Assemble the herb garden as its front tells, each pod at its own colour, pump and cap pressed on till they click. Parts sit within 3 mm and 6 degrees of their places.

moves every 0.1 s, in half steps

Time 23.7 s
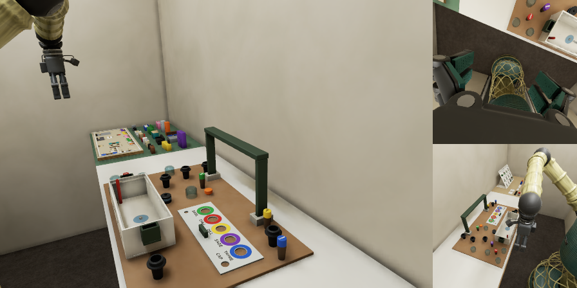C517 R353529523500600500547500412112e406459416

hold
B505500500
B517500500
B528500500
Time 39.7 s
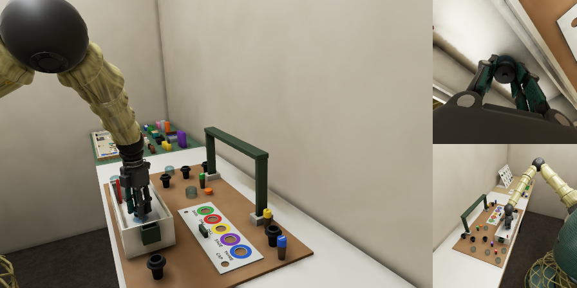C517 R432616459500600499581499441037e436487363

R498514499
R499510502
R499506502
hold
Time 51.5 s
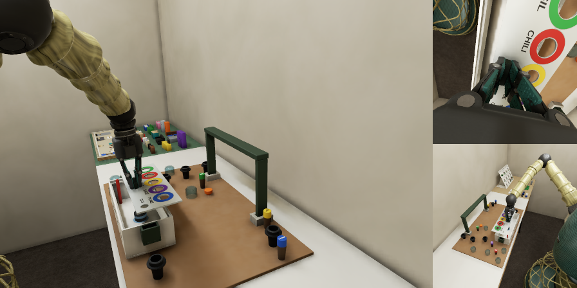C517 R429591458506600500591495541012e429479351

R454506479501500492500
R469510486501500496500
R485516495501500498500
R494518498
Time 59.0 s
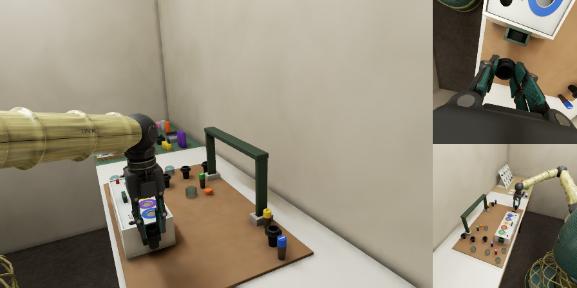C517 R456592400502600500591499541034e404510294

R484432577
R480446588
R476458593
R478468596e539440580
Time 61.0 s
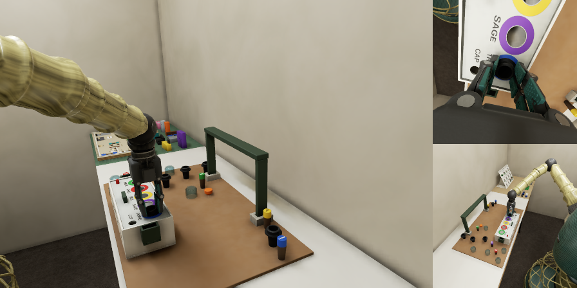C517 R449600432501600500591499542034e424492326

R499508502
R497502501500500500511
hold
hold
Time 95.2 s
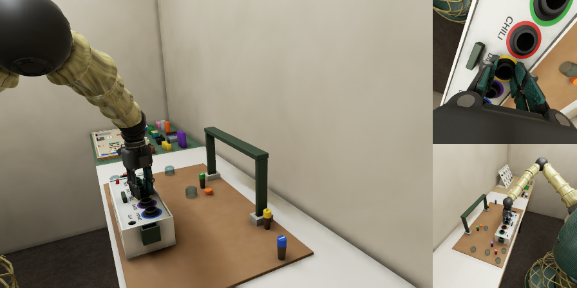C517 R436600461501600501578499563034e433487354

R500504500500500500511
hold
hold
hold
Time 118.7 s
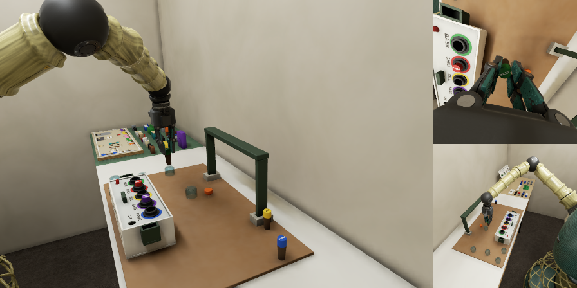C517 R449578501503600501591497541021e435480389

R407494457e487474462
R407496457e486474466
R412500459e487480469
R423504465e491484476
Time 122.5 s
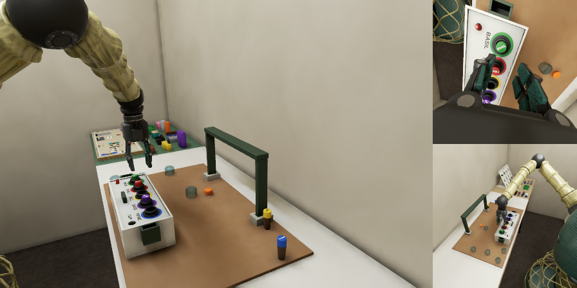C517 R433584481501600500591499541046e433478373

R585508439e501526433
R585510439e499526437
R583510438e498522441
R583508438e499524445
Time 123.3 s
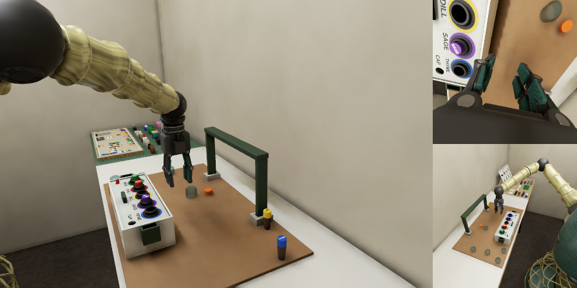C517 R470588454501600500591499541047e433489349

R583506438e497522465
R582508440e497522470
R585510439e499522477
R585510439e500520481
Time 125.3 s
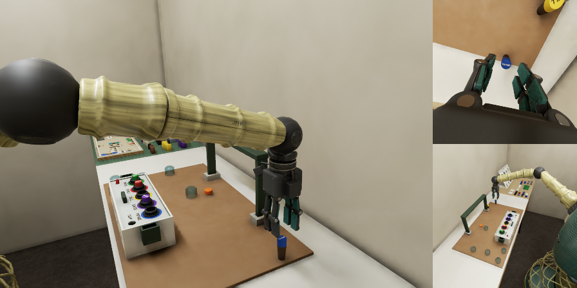C517 R537600404501600499591499541046e438510345

R499502502
R499518504
R499534504501500498500
R499538504
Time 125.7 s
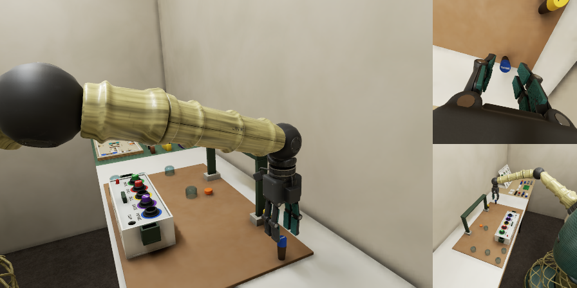C517 R538605405502600500591498541047e438512346

R497534501
R498524499e503516499
R498514499
R500506500
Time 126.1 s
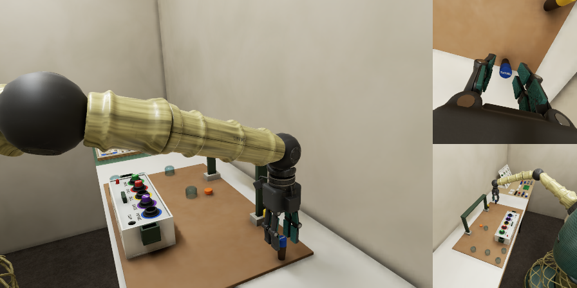C517 R538610405502600500591498541046e439515346

R499502502
hold
R497498501500500500474
hold
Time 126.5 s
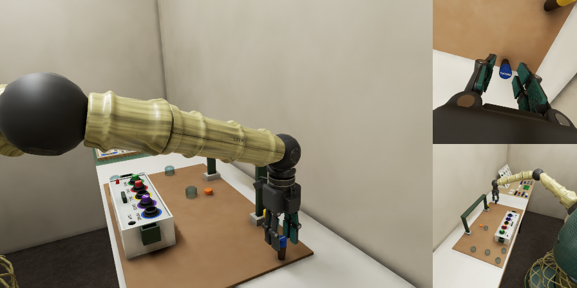C517 R538611405502600500591498541037e439515346

hold
hold
R499498502
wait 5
R497496501
hold
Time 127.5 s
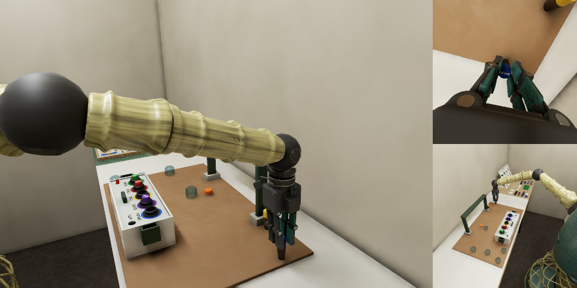C517 R538610405502600500591498541021e439515346

hold
hold
R499478502
R495452503
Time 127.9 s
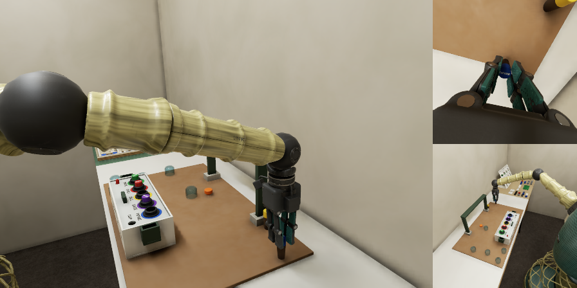C517 R538609405502600500591498541021e439514346

R481428507
R462418513e479462468
R437432520
R416454525500500500500
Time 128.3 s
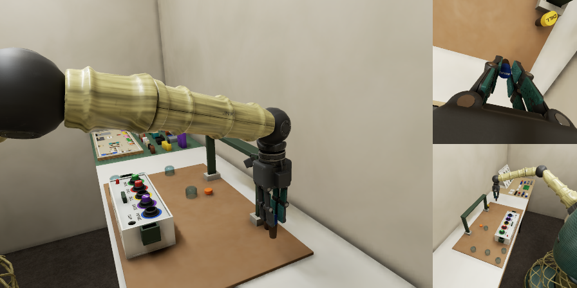C517 R530594407502600500591498541021e435506339

R404468530
R399474533
R399478533e474484458
R400480531e477490461
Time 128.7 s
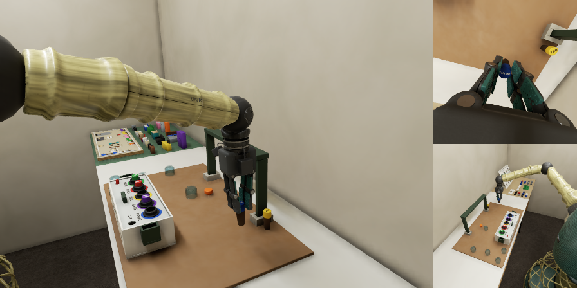C517 R509588414503600500591497541021e428500329

R400480531e478490465
R399480533
R399480533
R399478533
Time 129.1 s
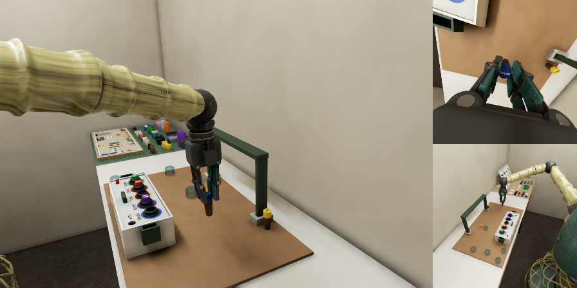C517 R488584420503600500591497541021e424497323

R400478531
R400480531e486490485
R399480533e489492488
R401480533e492488493
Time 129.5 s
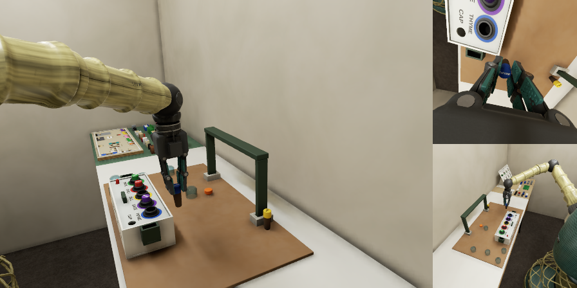C517 R467580427503600500591497541022e420494320

R406484531
R416492527
R443508520
R470526509
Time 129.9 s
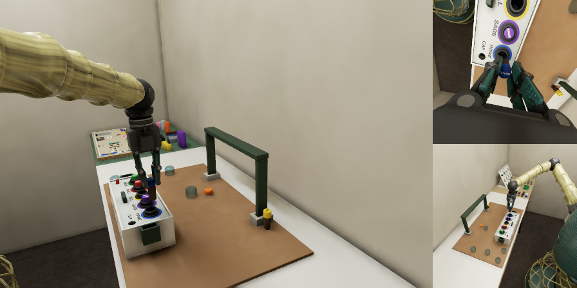C517 R450578432503600500591498541021e419491320

R489522503
hold
R497500501
hold
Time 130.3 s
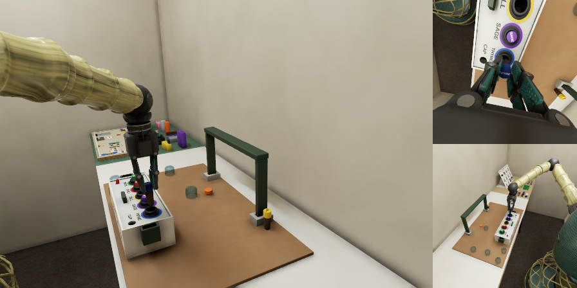C517 R448581433502600500591498541021e420491321

R499500502
hold
hold
R500500500
hold
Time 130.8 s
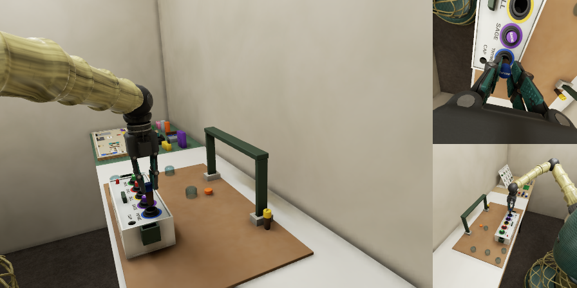C517 R448581433502600500591499541021e420491321

hold
hold
R500512500
R501528498
R501540498e510518503
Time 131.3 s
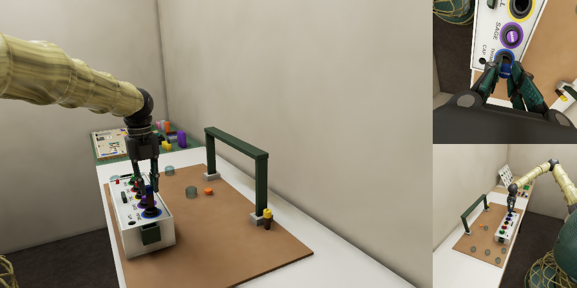C517 R449584432502600500591499541021e421492321

R500542500e511520506
R500540500
R497534501
R497530501
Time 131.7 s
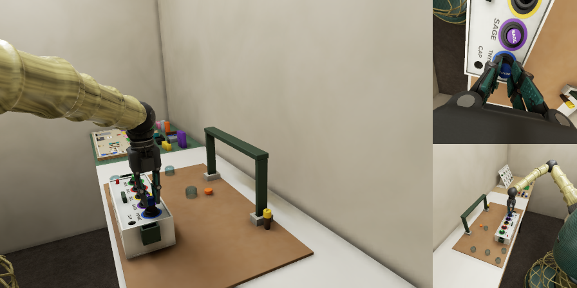C517 R449593432502600500591499541021e423495322

R497524501
R500516500
R500510500
R499506502
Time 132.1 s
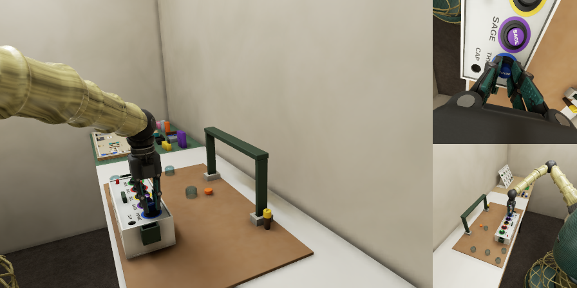C517 R449597432502600500591499541021e424496323

R499502502500500500512
hold
hold
hold
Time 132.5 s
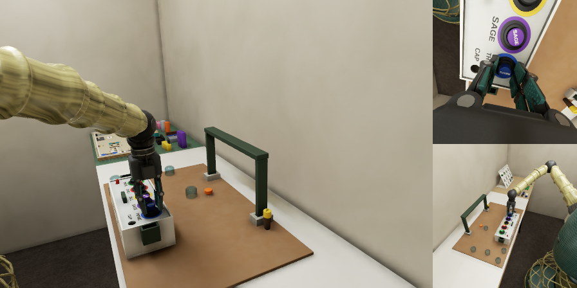C517 R449597432502600500591499541034e424496324

hold
hold
hold
hold
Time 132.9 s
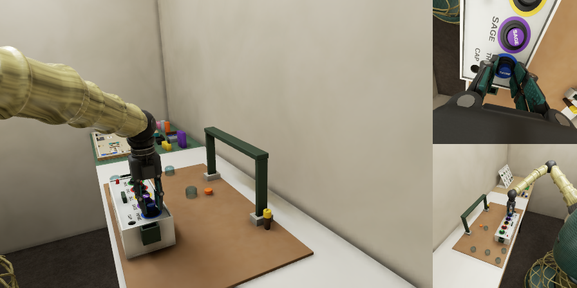C517 R449597432502600500591499541034e424496324

R497500501
hold
R498500499
R498498499
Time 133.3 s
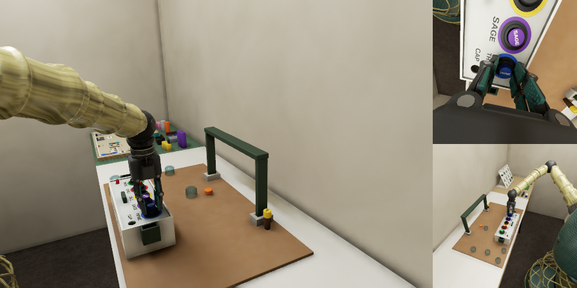C517 R449597432502600500591499541034e424496324

hold
R499496502
R499478502
R501456498500500500513e490494486
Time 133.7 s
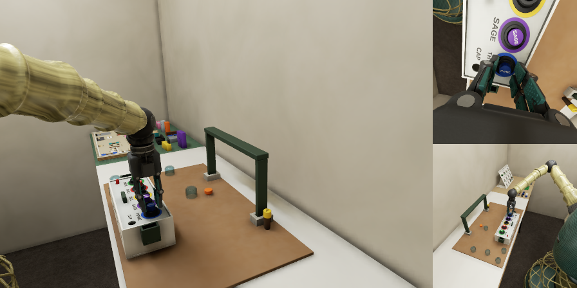C517 R449594432502600500591499541034e423496323

R513440485e481498469
R531440470502500501500
R555466455503500503500
R571494443505500504500
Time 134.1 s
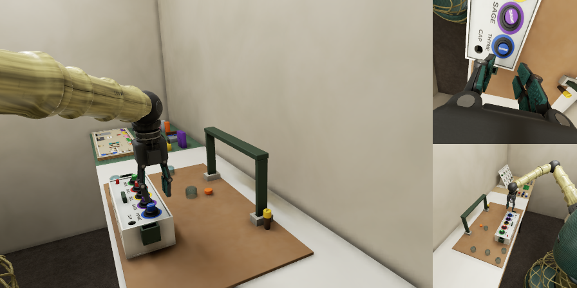C517 R457585425500600502591499541047e418496315

R580510442506500502500
R584512447506500502500e490532472
R588510455506500502500e499528485
R592510462506500502500e506520500
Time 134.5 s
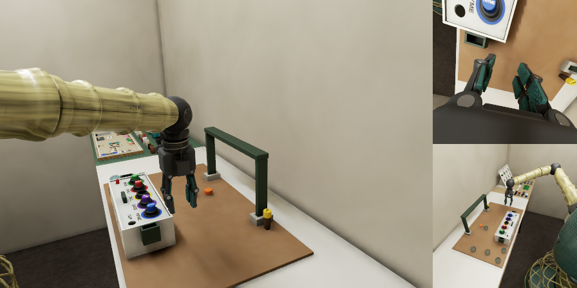C517 R476587413498600507591499541047e416503309

R597510474508500502500
R597512487508500502500
R598510502508500502500
R598510515508500502500e540504557
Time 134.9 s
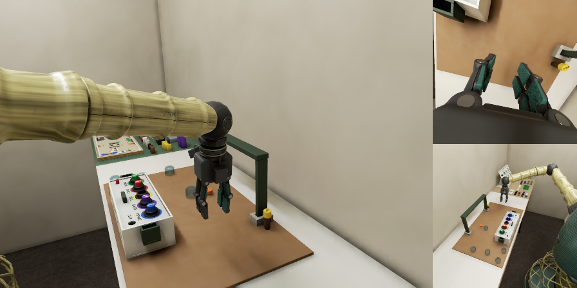C517 R497589411495599513591499541047e421504315

R596512529506500502500e546508567
R592512540506500502500
R588510554508500501500
R581510562508500501500
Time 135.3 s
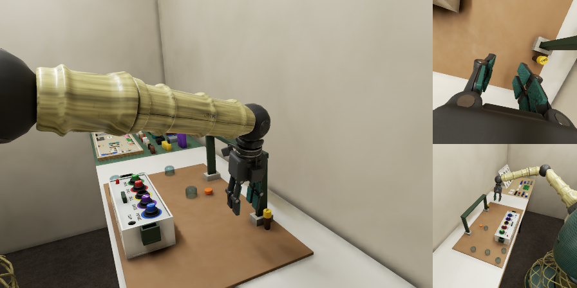C517 R517592419492598519591499541047e431506331

R576512571506500500500e544520592
R570512575506500500500e545528596
R562516575506500500500e538528592
R550518567504502499500e531528581
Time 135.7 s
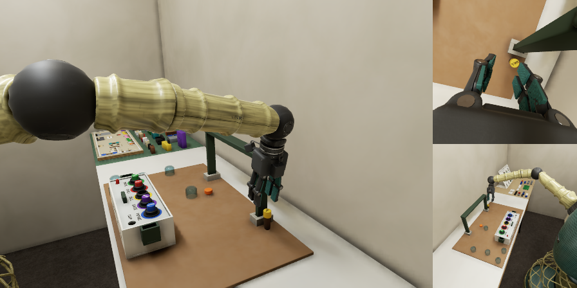C517 R532595434491597523591499541047e440511352

R530526545
R513532525
R503522509500500500500
hold
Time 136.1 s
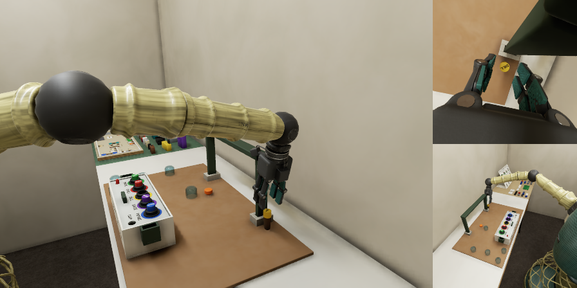C517 R535600438491597523591499541047e443515360

hold
R497498503501500498500
hold
hold
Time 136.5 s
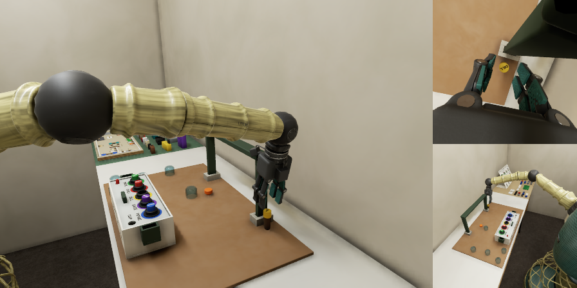C517 R535600438491597523591498541047e443515360

R499518502
R497536503
R497540501
R497534501
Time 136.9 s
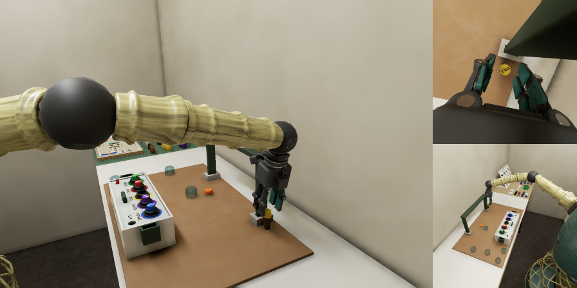C517 R535607438491597523591499541047e444518361

R499524502
R499516502
hold
hold
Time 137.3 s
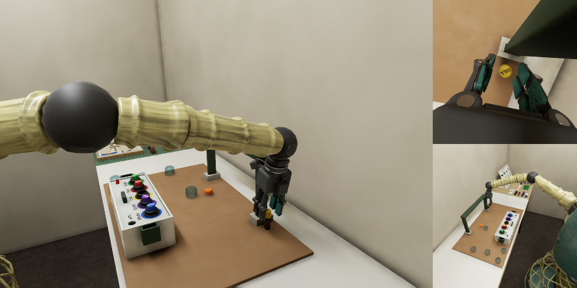C517 R535610438491597523591498541047e444520362

R497498501500500500474
hold
hold
hold
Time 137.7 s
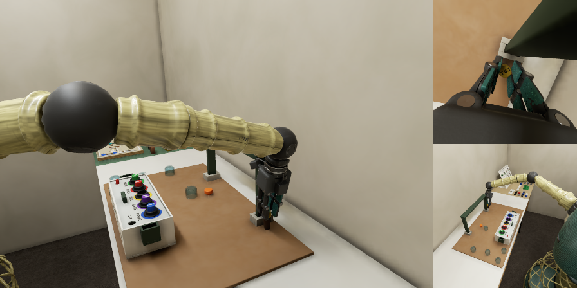C517 R535610438491597523591498541022e444519362

hold
hold
hold
R498476499
R494450498
